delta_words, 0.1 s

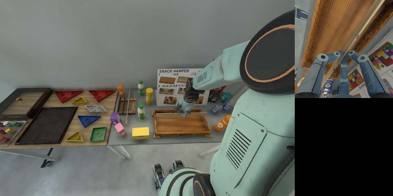R 233 584 338, 1 100 -2, -3 2 100, 0, tips 0 -10 146, 5 4 146, -5 4 146. Base. Camera 1490, 0 78 63, 100 0 0

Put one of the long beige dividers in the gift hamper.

R down 2 near 1 tipnear 1 tipleft 1 open 12t500518490i480487484m520487484 B500500500
